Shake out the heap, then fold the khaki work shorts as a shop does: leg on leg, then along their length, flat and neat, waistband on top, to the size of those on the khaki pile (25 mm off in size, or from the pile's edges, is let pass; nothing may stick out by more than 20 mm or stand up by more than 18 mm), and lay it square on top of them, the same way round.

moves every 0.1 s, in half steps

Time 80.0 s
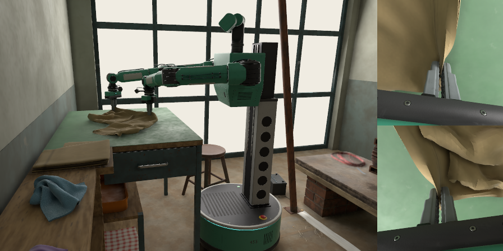C514 R372591724500600500444500417005e460529755 L436595697500600500551501586005e479526615

R520438497500506500500 L505426460500510500500
R520436497498508500500 L503428458500512500500
R522438495496512502500 L503430458498516500500
R526440496496516504500 L503434456496518502500
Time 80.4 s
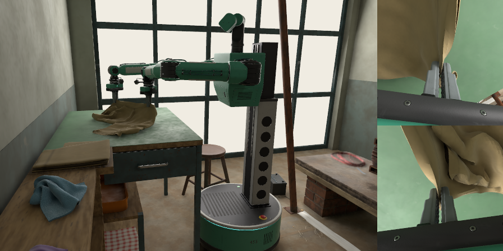C514 R376578723500600499439499421005e462522761 L436580688499600499559501581005e479517606

R532438496496518504500 L503434454496518504500
R536434494496518504500 L501432450496520506500
R541434493496518506500 L502432446496520506500
R545432493496518506500e518476537 L502432446494520504500
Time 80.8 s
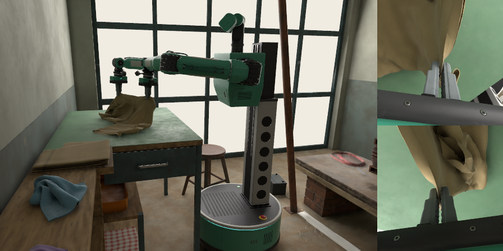C514 R383565722495600496430494429005e466518771 L436566678495600497570506572005e480508596

R547430493496518504500e516472531 L500430446496520504500
R547428491496518504500e516472527 L500430446496520504500
R545428489496518504500e515478523 L500432444496518504500
R543426489496518504500e517474521 L500430446496518506500
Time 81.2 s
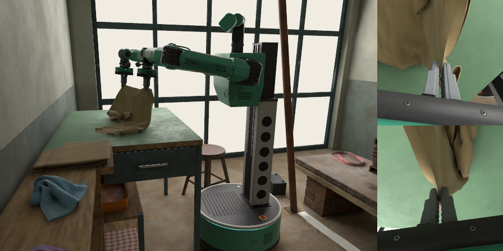C514 R392550721492600495421490439005e471512779 L436551667492599494579510561005e482500587

R539426487494518504500 L497430450496520506500
R537428484496518504500 L497428452494520504500
R535422482496518506500 L497422454494518506500
R533418480495516508500 L497420454495514508500
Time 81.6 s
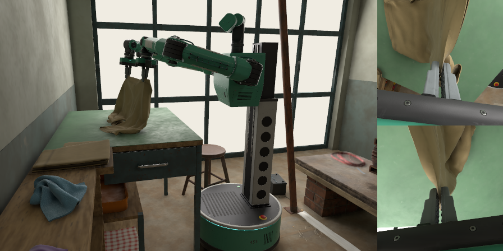C514 R399535718487599493414485451005e474506782 L435536657487599492586515548005e486492580

R536412476495514510500 L495412452495514510500
R536408470497514510500e505458492 L495408450495514510500
R534406470497514508500 L495408450495514508500
R532408470495514508500 L495410452495514508500
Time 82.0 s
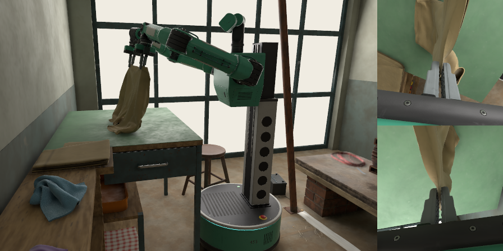C514 R406516713480598492411478461005e476498782 L433518647480597491589522539005e491483574

R530418474495514508500 L495418460497514510500
R526430478495514508500 L494430468495514510500
R519446483497512510500 L496448476495512508500
R511464489497512510500 L499466482495512508500
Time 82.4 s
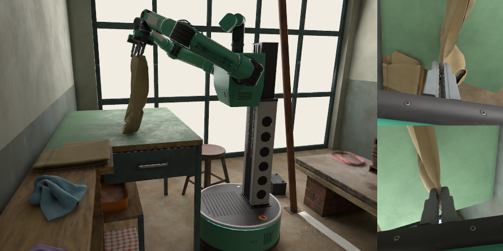C514 R411502708473596491409471470005e476492780 L431503640473596491591529529005e495477571

R506482494498508506500 L501484490498508506500
hold
hold
hold
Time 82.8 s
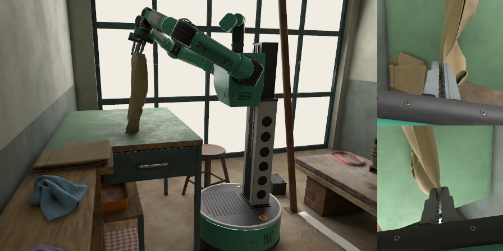C514 R412500708470595491409469474005e476491780 L431501639470595491592531525005e496477570

hold
hold
R504496496
L504498496
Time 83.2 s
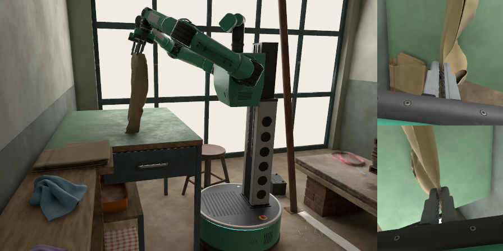C514 R412500708470595491409469474005e476491780 L431501639470595491591531526005e496477570

hold
hold
hold
L504496498
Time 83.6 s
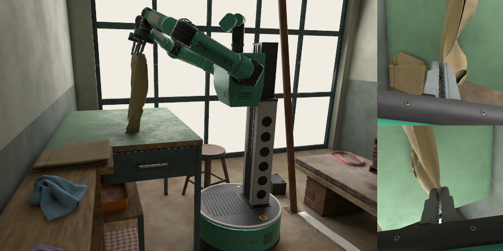C514 R412500708470595491409469474005e476491780 L431501639470595491591531526005e496477569

hold
R504490498e500488496 L504490498e500492500
R504478498e500476496 L504480498e500480500
R504464498e498466496 L504464496e498468500
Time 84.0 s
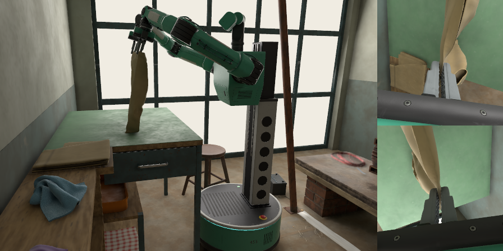C514 R412497708470595491409469474005e477489780 L431498639470595491592531526005e496474569

R504454498e496458494 L504454496e498462502
R502444498e497454492 L504444498e500456504
R502444498e497454492 L504446498e500456506
R504454498e496460494 L504454498e498462502
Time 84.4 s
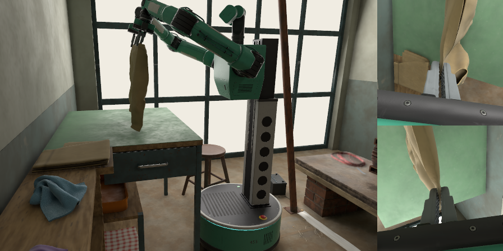C514 R412486708470595491409469474005e477479779 L431488639470595491591531526005e497465570

R504460498e496462496 L502460498e496464502
R502458498e496460496 L502458498e498462502
R502456498e496458496 L502456498e498460502
R504452498e496458496 L504454496e498460502
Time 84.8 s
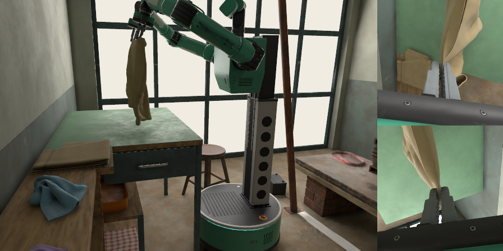C514 R412478707470595491409469474005e477470779 L431479639470595491592531526005e496456570

R504452498e496458496 L504454496e498460500
R504454498e496458496 L504454496e498460500
R504454498e496456496 L504454498e498458502
R504454500e496456496 L504454498e498458502
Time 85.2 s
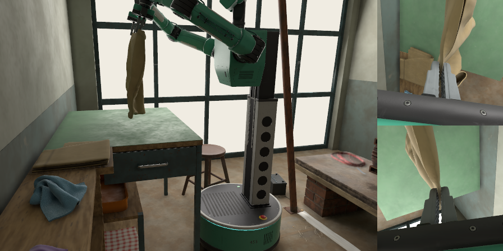C514 R412468708470595491409469474005e476461779 L431470639470595491591531526005e496447570

R504456500e496458496 L504456498e498460502
R504464498e496462498 L504464498e496464500
R502476498e496472498 L504476498e496476498
Le498492500
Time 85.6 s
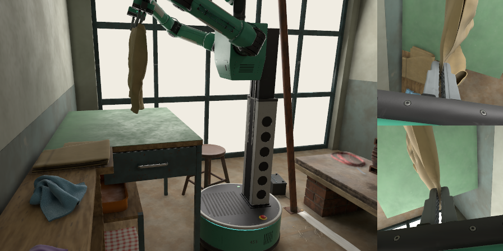C514 R412462708470595491409469474005e477453780 L431464639470595491591531526005e496439569

R504496498
hold
hold
hold
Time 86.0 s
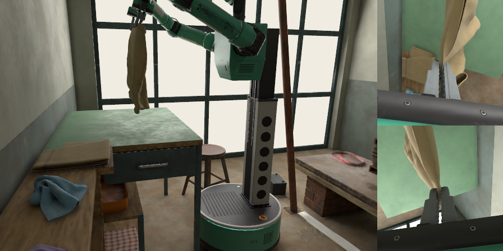C514 R412462708470595491409469474005e477453780 L431464639470595491592531526005e496439569

L504496496
hold
hold
hold
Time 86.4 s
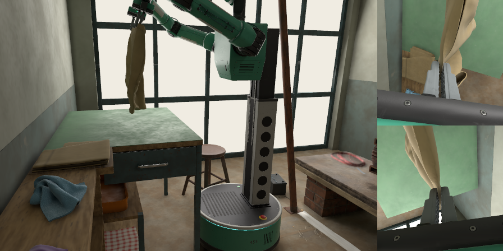C514 R412462708470595491409469474005e477453780 L431464639470595491591531526005e496439569

hold
hold
hold
hold
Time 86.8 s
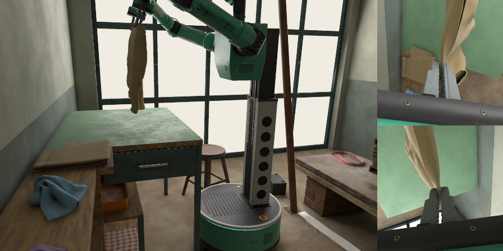C514 R412462708470595491409469474005e477453780 L431464639470595491591531526005e496439569

hold
hold
hold
hold
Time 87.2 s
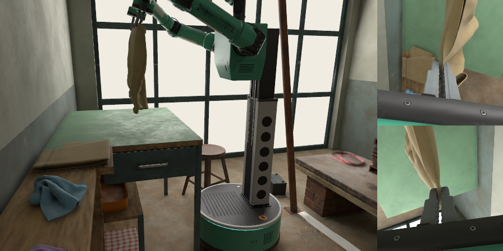C514 R412462708470595491409469474005e477453780 L431464639470595491591531526005e496439569

hold
hold
hold
hold
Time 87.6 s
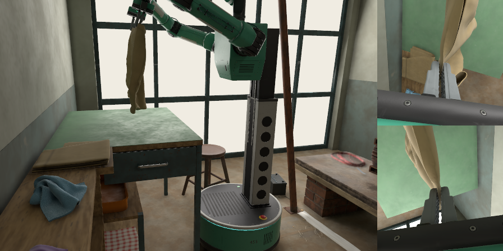C514 R412462708470595491409469474005e477453780 L431464639470595491591531526005e496439569

hold
hold
hold
hold
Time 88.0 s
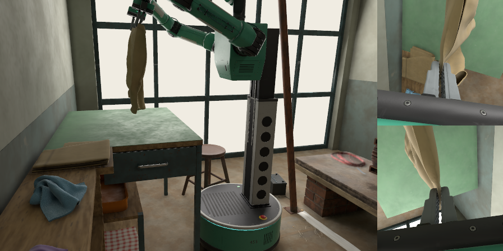C514 R412462708470595491409469474005e477453780 L431464639470595491591531526005e496439569

hold
hold
hold
hold
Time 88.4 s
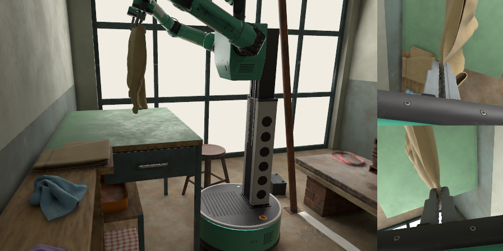C514 R412462708470595491409469474005e477453780 L431464639470595491591531526005e496439569

hold
hold
hold
hold
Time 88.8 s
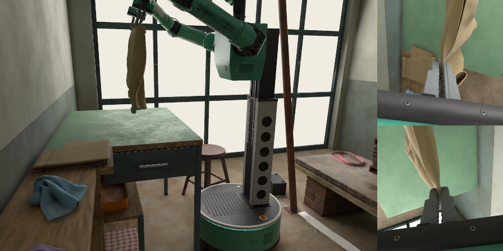C514 R412462708470595491409469474005e477453780 L431464639470595491591531526005e496439569

hold
hold
hold
R502496502 L504498494
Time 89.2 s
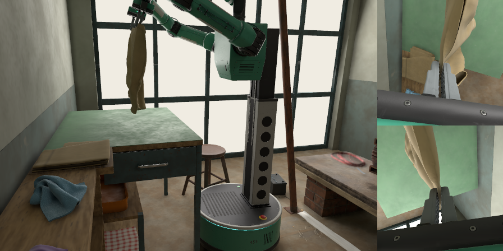C514 R412462708470595491409469474005e477453780 L431464639470595491591531526005e496439569

R494490504 L499490488
R462450494 L465450480
R425406481 L430406473
R408384474502502500500e470426376 L410388468
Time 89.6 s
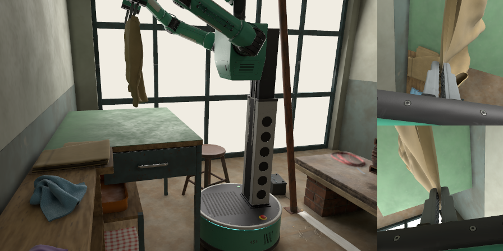C514 R401450706471595490408469474005e473448771 L421451636470595492592531526005e496436574

R433414480 L436418474
R476460492 L477462486
R527522510 L530520504
R571572523 L573572517
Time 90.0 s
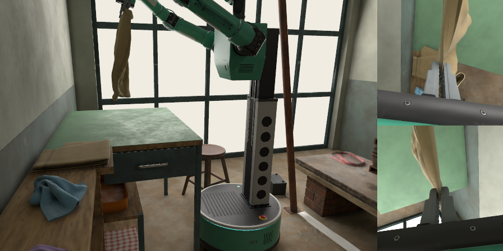C514 R399447705471595491408470474005e472442762 L419448635470595492591531526005e496432581

R596606528e527568612 L597604522
R585594522500500500500 L583592518
R547550511 L548550505
R496490496 L499492492
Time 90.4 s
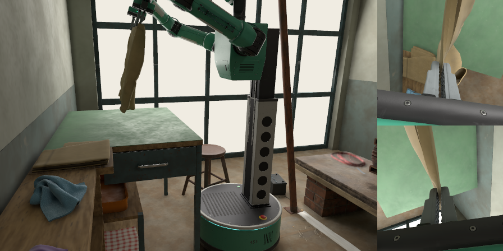C514 R412462709470595491409469474005e477453780 L431463638469595491591532525005e497439568

R445434482 L447436478
R413396476 L416398470
R415392476 L416394470
R451432487502502502500 L453434481
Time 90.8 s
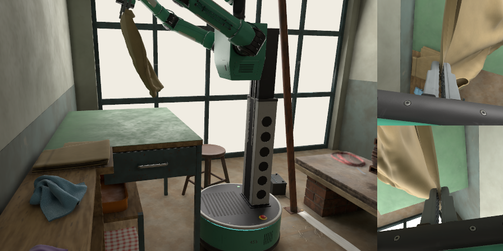C514 R395443703472595491408470474005e471443762 L415445634471595492592530526005e495433581

R496482500 L498484494
R547544515e510528557 L548542509
R583590523500500502500e521556604 L583588518
R596610526e527570608 L599608521
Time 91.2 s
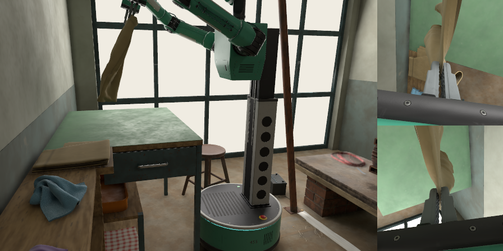C514 R406455707470595491409469474005e474447771 L425457637469595491591532525005e496435575

R571576519e520548567 L571576513
R534532508 L532532502
hold
L504500494
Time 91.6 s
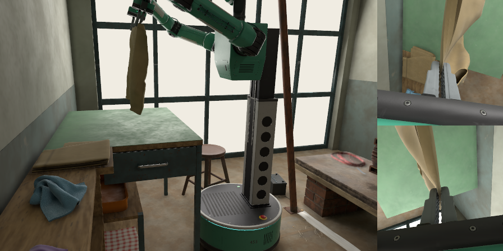C514 R412462708470595491409469474005e477453780 L431464638470595491591532526005e496439568

hold
hold
hold
hold
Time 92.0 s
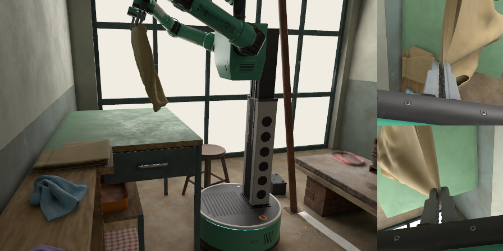C514 R412462709470595491409469474005e477453780 L432464638470595491591531526005e496439568

hold
hold
hold
hold
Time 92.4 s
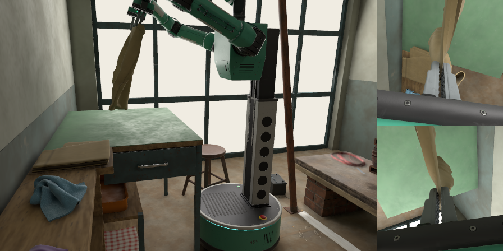C514 R412462708470595491408469474005e477453780 L431464638470595492591531526005e496439568

hold
hold
hold
hold
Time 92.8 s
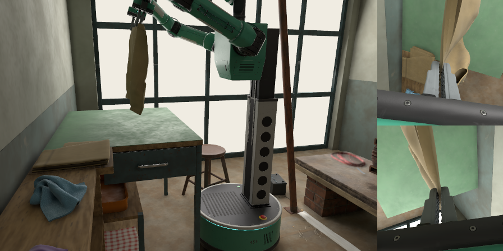C514 R412462708470595491409469474005e477453780 L431464638470595491591531526005e496439568

hold
hold
hold
hold
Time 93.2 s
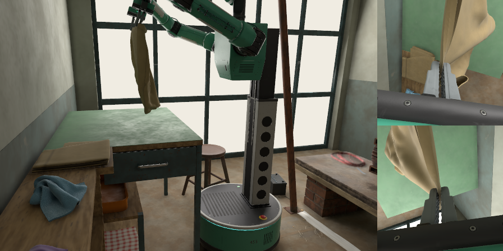C514 R412462708470595491408469474005e477453780 L432464638470595491591531526005e496439568

hold
hold
hold
hold
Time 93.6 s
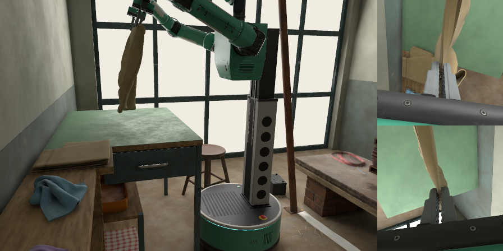C514 R412462708470595491408469474005e477453780 L431464638470595491591531526005e496439568

hold
hold
hold
hold
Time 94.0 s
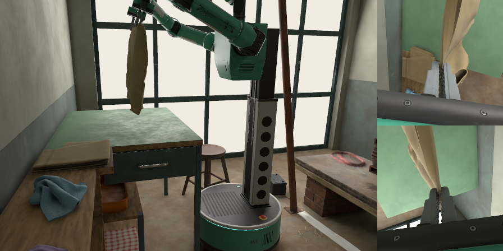C514 R412462708470595491409469474005e477453780 L431464638470595491591531526005e496439568

hold
hold
hold
hold
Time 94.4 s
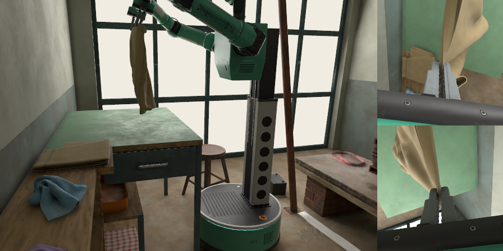C514 R412462708470595491409469474005e477453780 L432464638470595491591531526005e496439568

hold
hold
hold
hold
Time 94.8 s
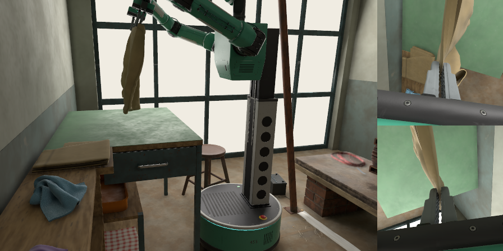C514 R412462708470595491409469474005e477453780 L431464638470595491591531526005e496439568

hold
hold
hold
hold
